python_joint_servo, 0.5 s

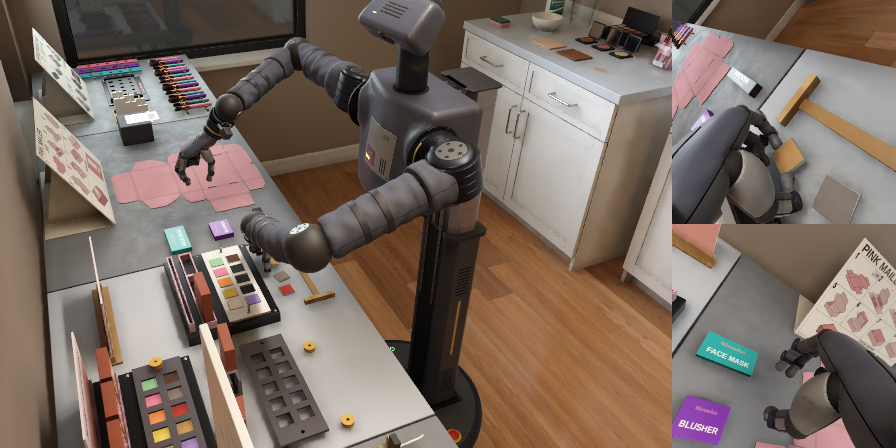R joints 105 87 -118 122 53 -55 58, 471 -400 163, 0 0 -100, 98 -18 0, 42, tips 15 18 124, 23 75 126, 6 75 126, -10 41 66, -21 39 59. L joints 74 3 -111 86 98 -36 -39, 355 -150 3, 0 0 -100, 38 93 0, 16, tips 17 -25 106, 17 -69 107, 6 -44 65, -10 -41 58, -21 -40 53. Torso joints 720. Base. Camera 726 1104 1019, -34 -75 -56, -91 41 1
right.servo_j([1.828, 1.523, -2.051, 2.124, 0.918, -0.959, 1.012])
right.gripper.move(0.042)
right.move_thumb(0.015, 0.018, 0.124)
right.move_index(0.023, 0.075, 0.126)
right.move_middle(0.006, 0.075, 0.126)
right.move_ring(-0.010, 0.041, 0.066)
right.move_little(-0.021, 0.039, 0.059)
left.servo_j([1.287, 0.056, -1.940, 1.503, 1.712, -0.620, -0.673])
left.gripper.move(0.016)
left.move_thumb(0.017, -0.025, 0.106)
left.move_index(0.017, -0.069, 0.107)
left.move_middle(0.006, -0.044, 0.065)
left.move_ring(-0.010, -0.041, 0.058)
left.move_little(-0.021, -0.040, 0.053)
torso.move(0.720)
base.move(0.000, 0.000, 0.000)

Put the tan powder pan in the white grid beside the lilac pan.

right.servo_j([1.828, 1.523, -2.051, 2.124, 0.918, -0.958, 1.011])
right.move_index(0.023, 0.076, 0.126)
left.servo_j([1.386, 0.270, -1.878, 1.605, 1.787, -0.667, -0.683])
left.gripper.move(0.001)
left.move_thumb(0.017, -0.029, 0.105)
left.move_index(0.018, -0.065, 0.106)
left.move_middle(0.006, -0.044, 0.066)
left.move_ring(-0.011, -0.041, 0.058)
left.move_little(-0.021, -0.041, 0.052)
